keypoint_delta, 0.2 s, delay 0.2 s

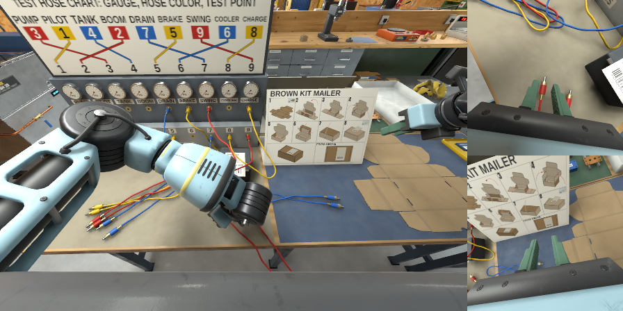R 436 288 361, 0 82 57, 100 0 0, 27. L -52 497 243, -44 82 37, 64 0 77, 27. Base. Head 0 47. Camera 549, 0 73 68, 100 0 0

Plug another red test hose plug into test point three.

R500500500 L499525500500501500500501500 B500500500 E500500
